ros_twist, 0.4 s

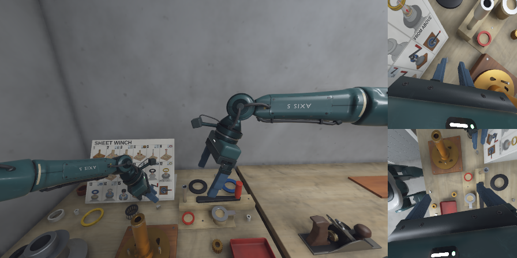R 396 -154 294, 6 37 -93, 99 -15 0, 110. L 571 4 90, 5 -46 -89, -99 -15 2, 29. Base. Head -18 19. Camera 118 -28 542, 90 -28 -33, -30 -95 0

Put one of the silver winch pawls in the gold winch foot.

right_twist: {linear: {x: 0.039, y: 0.005, z: -0.056}, angular: {x: 0.11, y: -0.03, z: -0.60}}
right_gripper: {position: 0.110}
left_twist: {linear: {x: 0.034, y: -0.020, z: -0.092}, angular: {x: -0.09, y: -0.03, z: 0.33}}
left_gripper: {position: 0.029}
cmd_vel: {linear: {x: 0.000, y: 0.000}, angular: {z: 0.000}}
head: {pan: 0.00, tilt: 0.00}
